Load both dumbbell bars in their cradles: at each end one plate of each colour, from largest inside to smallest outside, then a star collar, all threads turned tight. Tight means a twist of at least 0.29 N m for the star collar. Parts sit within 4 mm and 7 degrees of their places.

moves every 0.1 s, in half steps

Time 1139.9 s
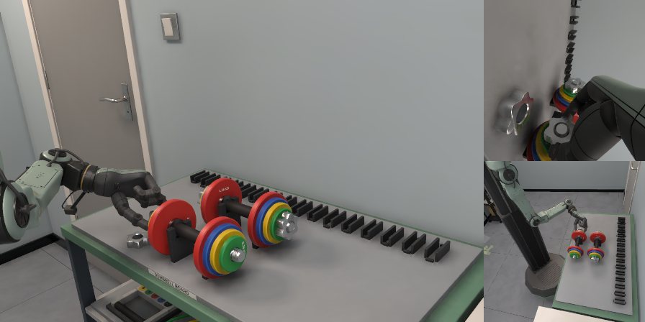C519 R441616497565549442568494573027t519523649i520586649m508553577r486550570e394573422

R507506508521498481500
R507508508522496478500
R508508506523496476500i506464487r500501499
R506508505525496477500i507463487m500500499
R506508505524496479500
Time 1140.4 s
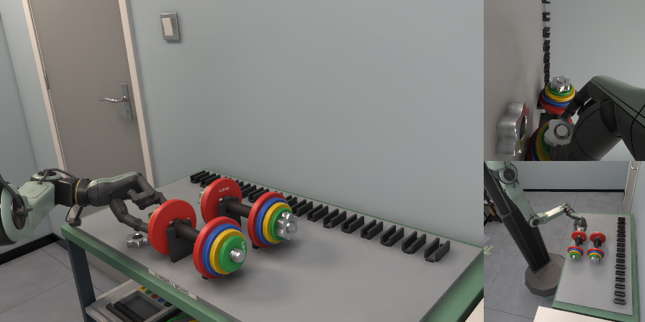C519 R441616498575546453565465568028t516522648i527584650m508554576r486551567e393573421

R506508505522496478500
R509510504519494480500
R513508502513496484500t512543487i492474489
R513506502510498489500
hold
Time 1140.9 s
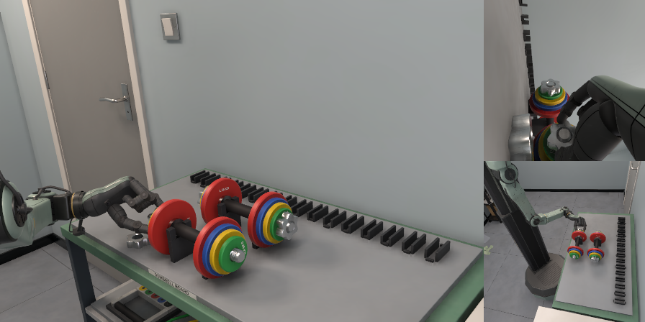C519 R441617499582541460557447563024t507522648i528576649m508554575r486551567e393573422

R513500496501500498500i498473488
hold
hold
R506496487t507524496i499485495
R500494482t499500500i500499500
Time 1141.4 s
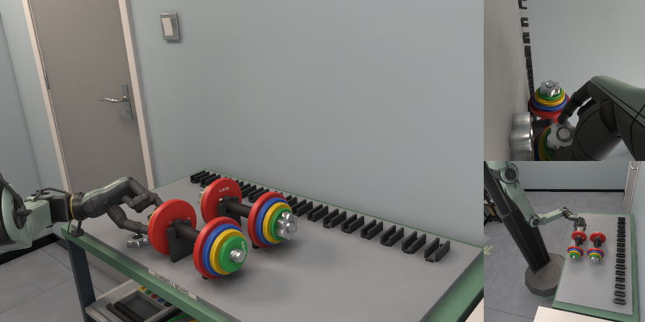C519 R440617499583541462555447564025t509521648i526577649m508554575r486551567e393573420

R500492482t498499500i500499500
Rt498498500i499500500
R505496485
Rt500499499i499500499
Rt500496499i499503500m500500501r500500501
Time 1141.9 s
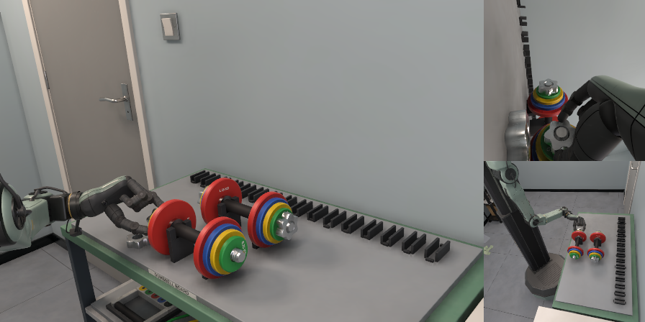C519 R440616498583541462556447564030t508518648i528580649m508554575r486551567e393573419

Rt506496500i498511501m500499506r500498505
R507500490495504506500t508496501i494518501m500498509r500497508
R507500490487504512500t508497501i492524501m500498509r500497508
R511498492480504517500t506499501i489526500m500500507r500499507
R511498496477502524500i492515499m500501505
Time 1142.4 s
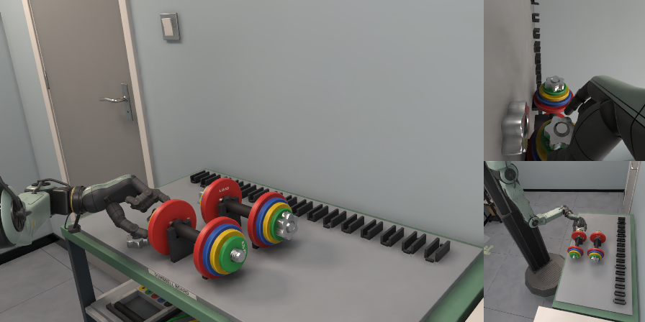C519 R441616496578544455562460568047t518513649i518606649m508552587r486548578e393573418

R505498503475500528500i499498500
R502500505473500527500i503491501m500500502r500500501
R500498504473500527500
R501498503473500527500i501496500
R504498502473500527500
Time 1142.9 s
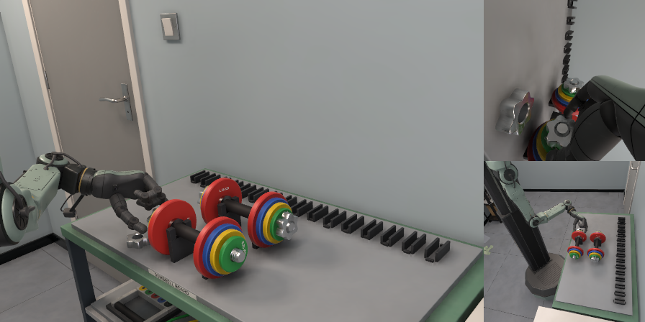C519 R441616497565550443567496574043t519514649i520598650m508552589r486548579e394573420

R504498504473500527500
R503500504474500525500
R503500504474500525500
R503500504473502527500
R503500504473502527500
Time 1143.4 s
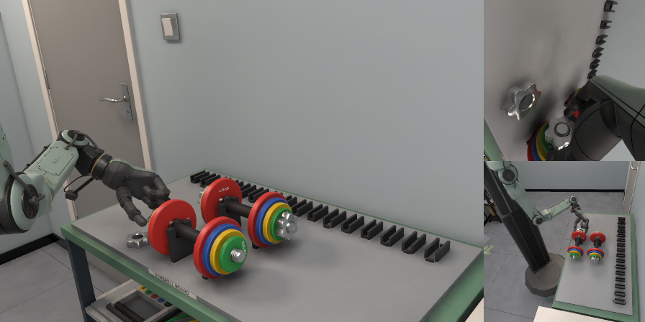C519 R441616497553547429564532570043t519513649i519598650m508552589r486548579e395572429

R503500504474500525500
R503500504477500524500
R502500501481500520500
R500500500488500514500
R500500500495500506500
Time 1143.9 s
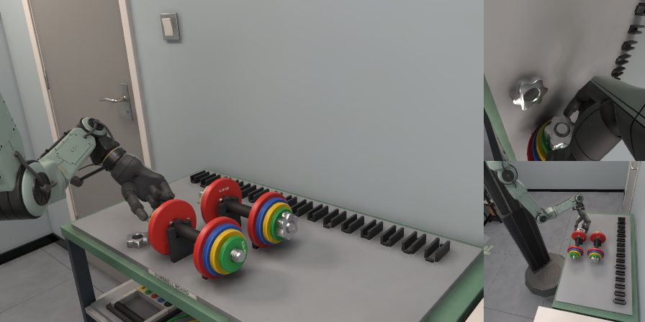C519 R441616497545543422556555562043t519513649i519598650m508552589r486548579e397570438

hold
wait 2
Rt500503500i500496500
Rt500504500i500495500
Rt500504500i500495500
Rt500504500i500495500
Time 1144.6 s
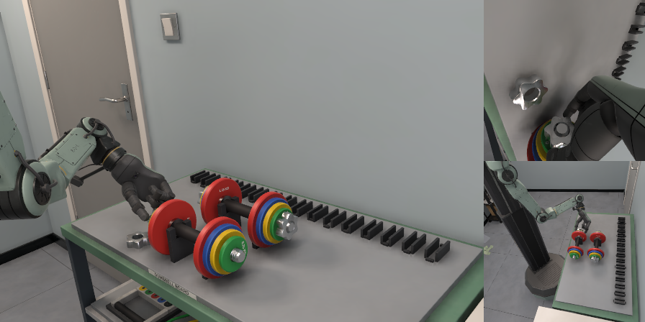C519 R441616497545543421556555562037t519517649i519594650m508552589r486548579e397570438

Rt500504500i500495500
Rt500504500i500495500
Rt500504500i500501500
Rt500504500i500501500
Rt501500500i500499500
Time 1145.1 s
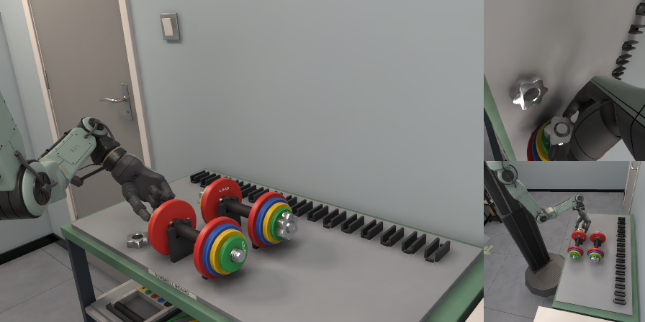C519 R441616497545543421556555562031t519522649i519592650m508552589r486548579e397570438

Rt501515497i502483497m500500498r500500499
Rt503530492i505468492m500500496r500500496
Rt504540487i507459486
Ri506460487m500500496r500500496
Rt504540487i505459486m500500496r500500497
Rm500500496r500500497
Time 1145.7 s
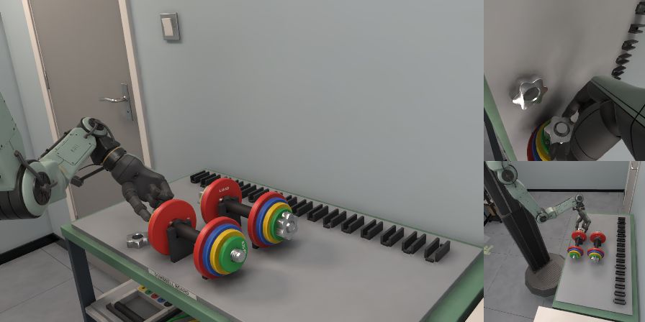C519 R441616497545543421556555562027t520525648i520589650m508552584r486548574e397570438

Rm500500496r500501497
R499502502503500499500
R503504504507500495500m500500496r500501497
R504504506515498488500
R505506507521498481500m500501497r500501497
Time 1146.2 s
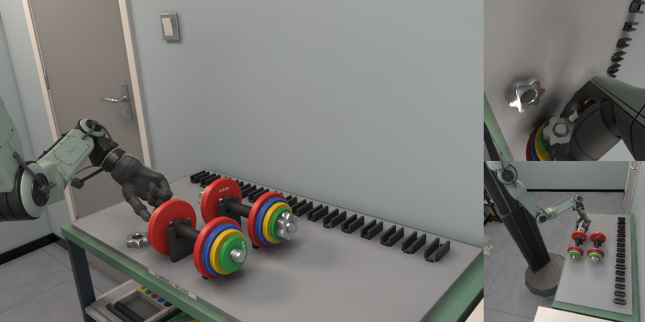C519 R442616498547544423560548564028t519523648i524586650m508552578r486550570e396570436

R505506507524498479500
R505506507527496478500t508543487i502464487m500502498r500502498
R504506506528496476500
R504504504529496474500
R504504504529496474500t511545487i503467488
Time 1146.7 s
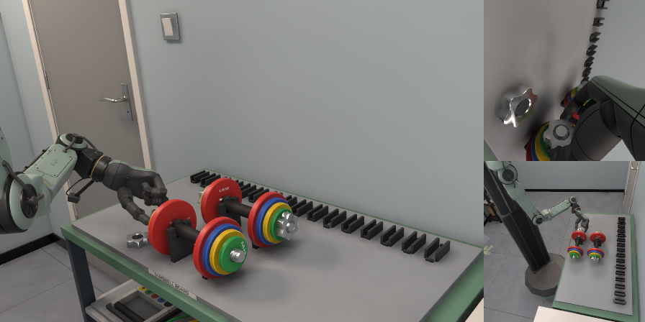C519 R442616498557549434568518571029t515520648i523583650m508555575r486552567e394572428

R504504504529496474500
R505504503529496474500t515545487
R505506503530496472500
R506506501530494472500t519545487
R506508501527494473500t511544487i503465486
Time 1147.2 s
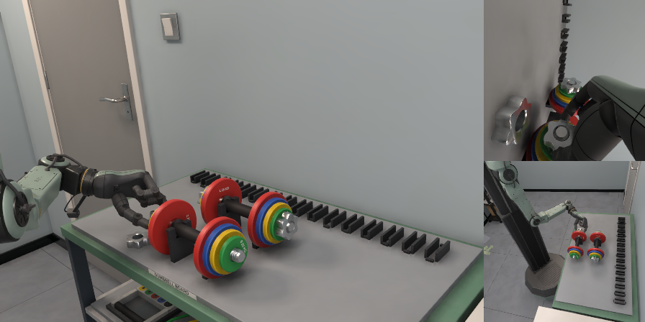C519 R441616498568548446568485572029t512521648i523583650m508555575r486552567e394573422

R505508503522496478500
R508508502517496484500
R508504502512496490500
R509504500507496495500
hold
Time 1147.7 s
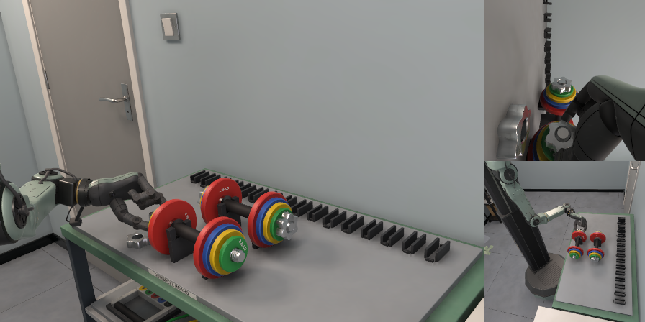C519 R441616498574547451565469569029t507520647i520582649m508555575r486552567e393573421

hold
R501500494t508523497i503482495
R496496487t501500500i500499500
R497496487t500499500i499500500
Rt498498500i499499500
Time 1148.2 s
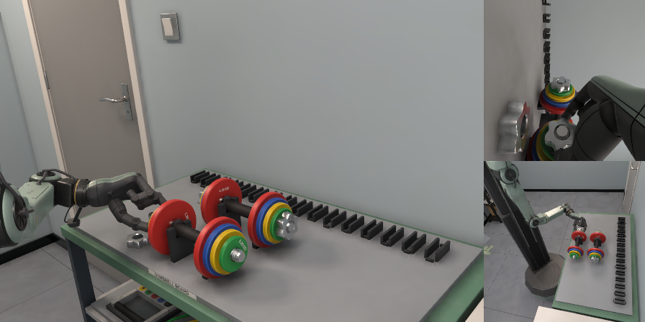C519 R441616497575547453564468569031t509520647i520586650m508555575r486552567e394573419

Rt498498500
Rt498497500i500498499
Rt499493500i500501499m500500501r500500501
Rt505492500i500506499m500499506r500498505
R499500497496500504500t510491501i500511500m500497509r500497508
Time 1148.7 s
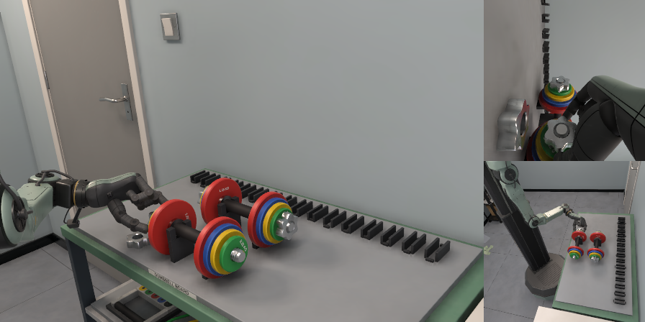C519 R441616497575546453564467570037t508516647i519589650m508554576r486552568e394573418

R500500500488500510500t510496501i500511500m500498509r500497508
R501500503483500516500t506501501i500505500m500500507r500499506
R501500503478500521500i500500501m500501505r500500504
R503498504477500524500t501503500i500498500r500500503
R503498504476500526500m500500502
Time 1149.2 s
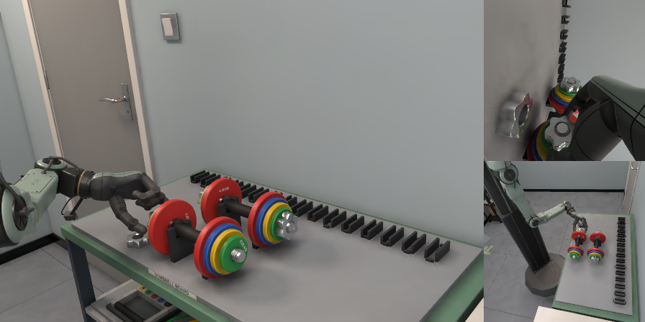C519 R441616497567549445567490573044t519513648i519599650m508553588r486548579e394573420

R503498504476500526500
R501500503475500523500
R503500504475500523500
R502500505477500524500
R503500504477500524500
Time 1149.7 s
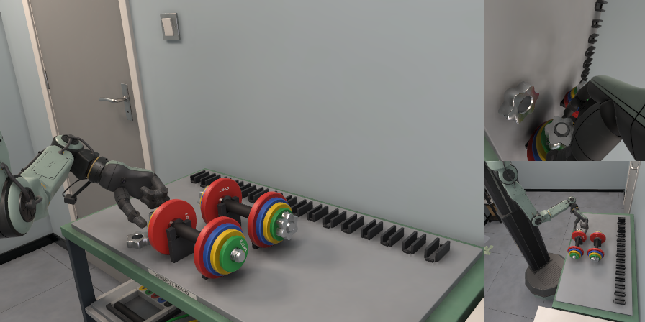C519 R441616497556549433566523572043t519514648i519598650m508553589r486548579e394572427

R503500504476500526500
R502500501476502526500
R501500503475502523500
R503502504475500523500
R503502504477500524500
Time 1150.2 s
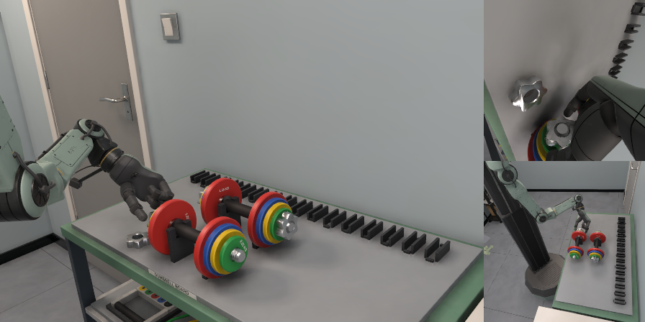C519 R441616497545542421557555562043t519514648i519598650m508553589r486548579e397570438

R501502503477500524500
R501500503480500521500
R501500503485500517500
R502502501490500511500
R500500500496500504500
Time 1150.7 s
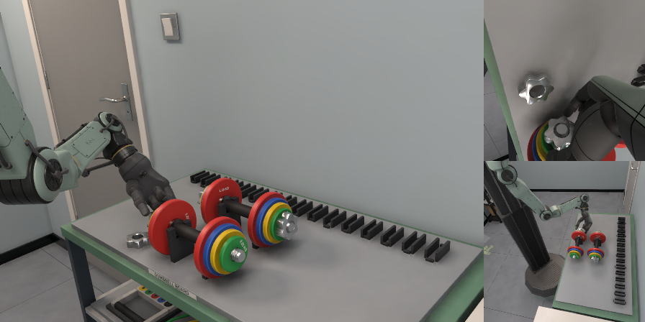C519 R441616498538535415545573551043t519514648i519598650m508553589r486548579e399567447

hold
hold
hold
Rt500504500i500496500
Rt500505500i500495500
Rt500505500i500495500
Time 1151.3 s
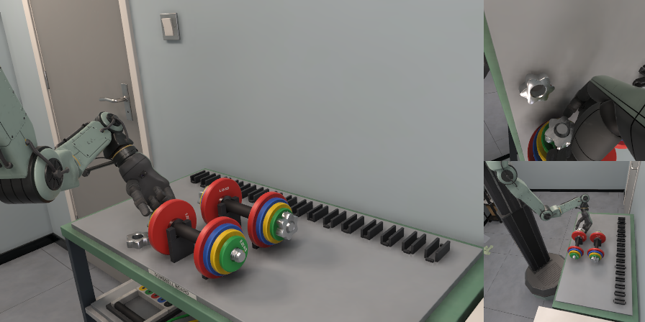C519 R441616498538535415545574550040t519515648i519596650m508553589r486548579e399567447

Rt500504500i500495500
Rt500504500i500495500
hold
Rt500503500i500501500
Rt500503500
Rt500503500
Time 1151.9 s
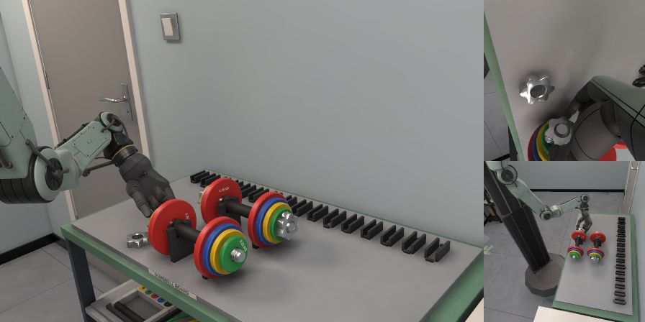C519 R441616498538535415545574550031t519523648i519592650m508553589r486548579e399567447

Rt500499500
Rt501513498i501486498m500500499r500500499
Rt503529493i504470493m500500496r500500496
Rt504540487i506460487
Ri506462488m500500496r500500496
Rt504541487i507461487m500500496r500500497
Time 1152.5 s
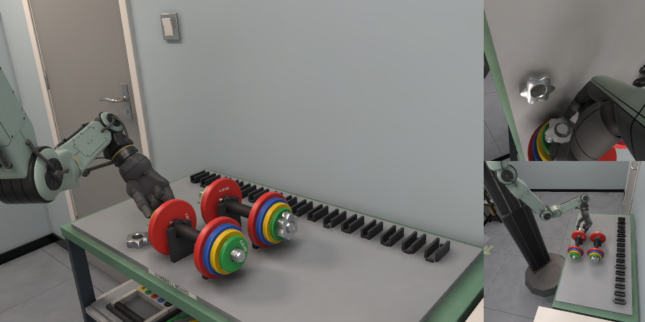C519 R441616498538535415545574550026t519526648i519589649m508553585r486548575e399567447

Ri507460487m500500496r500500497
R502502501m500500496r500501497
R501504503499500502500
R503506504m500500496r500501497
R506508505
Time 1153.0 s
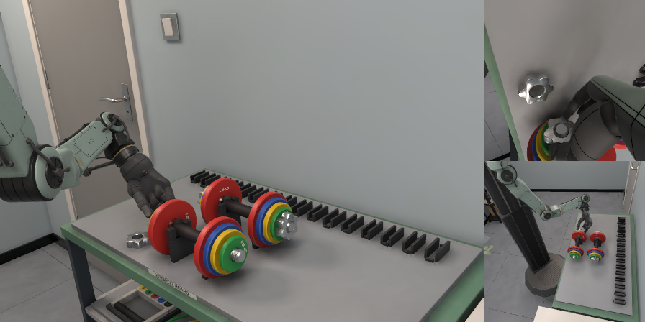C519 R441616498538534414545574550027t520524649i522587650m508553579r486549570e400566448

R507510508505500498500i504462487m500501497r500501497
R509510509512500490500
R509508509516498486500t504544486i503466488m500501498r500501498
R505506507519496485500
R506504505521496486500
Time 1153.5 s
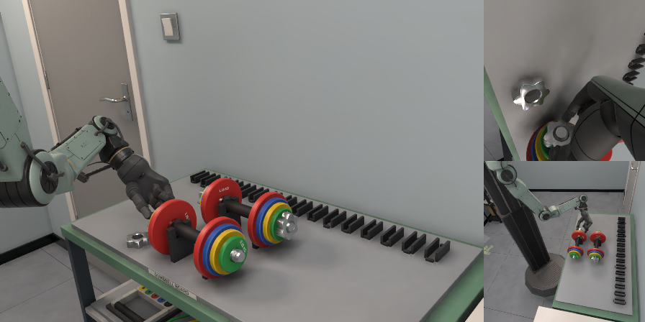C519 R442617499541539417553563556030t517520649i520583649m508554575r486551567e398567445

R508504506522496484500
R506504505522496482500t508547486i505469489r500501500
R507504504522496482500t508547486i506467487
R509504504522496482500
R507504504521496481500
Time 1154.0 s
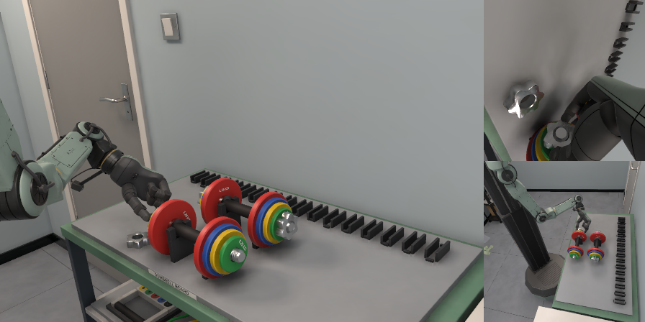C519 R441617499547545424562545565030t515519648i521582649m508554575r486552567e396570438

R507504504520496483500
R507506504522496484500
R507506504522496482500
R507506504520496483500
R507506504516494486500
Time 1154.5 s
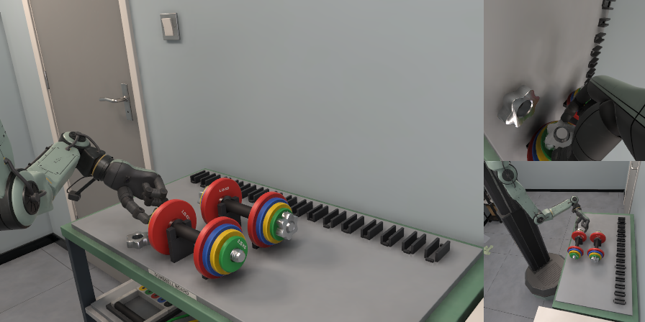C519 R441617499553548430567526569030t512520648i521582649m508554575r486552567e395571432

hold
hold
hold
Rt507524496i502482495
Rt501500500i500500501
Rt500499500i500501500
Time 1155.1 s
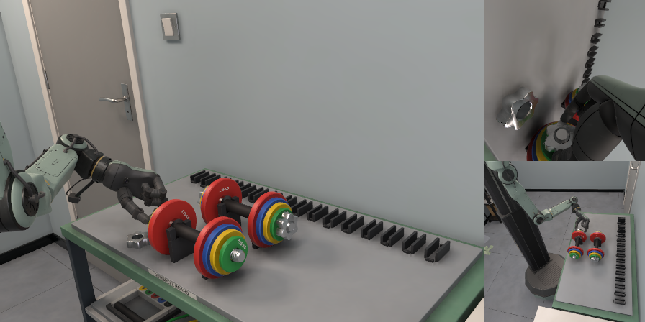C519 R442617499555548432567522571033t510516648i521582650m508554575r486552567e395572430

Ri500502500
Ri500502500
Rt502504500i500502500
Rt503501500i500505500m500500501r500500501
Rt507500500i499510500m500499506r500498505
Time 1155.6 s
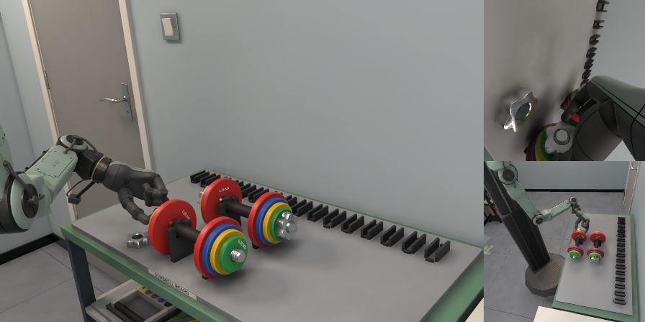C519 R442617499557549434566521572039t510512648i521587650m508554576r486552568e395572429

Rt510499501i499513501m500499507r500497508
Rt512501501i499510500m500500507r500497508
Rt510503501i499505500m500500507r500499506
Rt508505501m500500506r500500504
R492494503t505506501m500499505r500500503
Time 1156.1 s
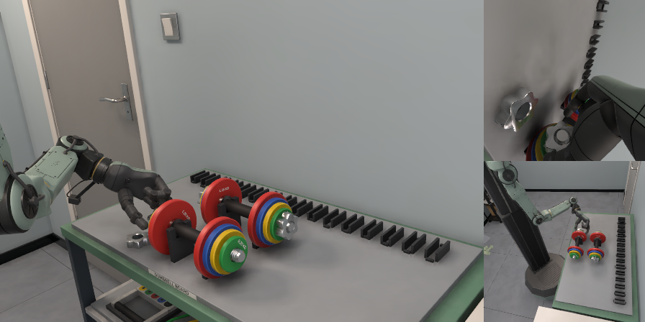C519 R442617499557549434566521572047t523510649i520599650m508553588r486548578e395572429

R475482505t503507500
R461456514502500501500
R460428527504500500500t497501500
R470410525511498501500t495498500
R486406511519494503500
